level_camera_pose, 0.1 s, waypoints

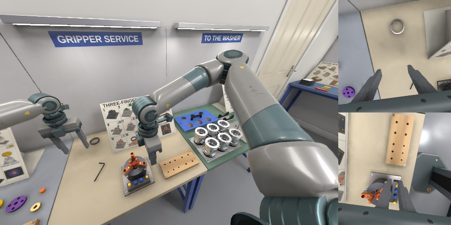R -71 447 289, -1 100 0, 42 0 -91, 18. L -465 472 367, 1 100 0, 92 0 40, 76. Base. Camera 587, 0 57 82, 100 0 0
R482612322499600500542500409018 L384618342501600500592500540076 B500500500

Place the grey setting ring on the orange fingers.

R500608335500600500541500409018 L380626364500600500591500541076
